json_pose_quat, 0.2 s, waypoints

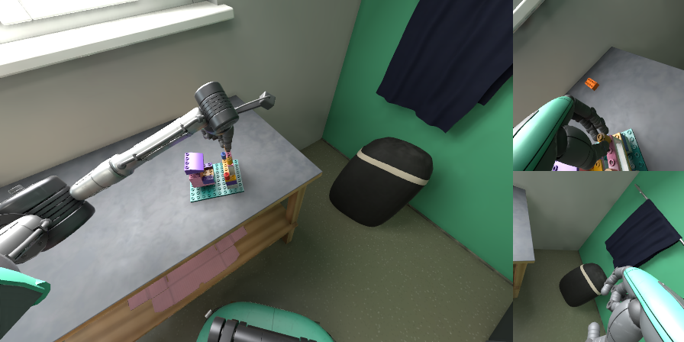R 380 -298 355, 1 0 -100, 100 0 1, 28, tips 16 17 107, 16 76 108, 7 43 74, -10 40 66, -22 40 59. L 541 198 120, 2 1 -100, -83 -55 -2, 6, tips 15 -36 124, 24 -57 125, 6 -56 125, -10 -43 56, -22 -42 51. Base. Head 12 40. Camera 175 18 507, 59 16 -79, 20 -98 -5
{"right": {"position": [0.380, -0.298, 0.355], "rotation": [0.002, 0.708, 0.706, 0.003], "gripper": 0.028, "thumb": [0.016, 0.017, 0.107], "index": [0.016, 0.076, 0.108], "middle": [0.007, 0.043, 0.074], "ring": [-0.010, 0.040, 0.066], "little": [-0.022, 0.040, 0.059]}, "left": {"position": [0.541, 0.198, 0.120], "rotation": [0.010, -0.881, 0.474, -0.004], "gripper": 0.006, "thumb": [0.015, -0.036, 0.124], "index": [0.024, -0.057, 0.125], "middle": [0.006, -0.056, 0.125], "ring": [-0.010, -0.043, 0.056], "little": [-0.022, -0.042, 0.051]}, "base": [0.000, 0.000, 0.000], "head": [0.210, 0.697]}

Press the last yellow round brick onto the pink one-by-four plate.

{"right": {"thumb": [0.015, 0.017, 0.107]}, "left": {"position": [0.539, 0.196, 0.119], "gripper": 0.000, "thumb": [0.017, -0.056, 0.116], "index": [0.021, -0.045, 0.121], "middle": [0.006, -0.048, 0.122], "ring": [-0.011, -0.044, 0.055]}}
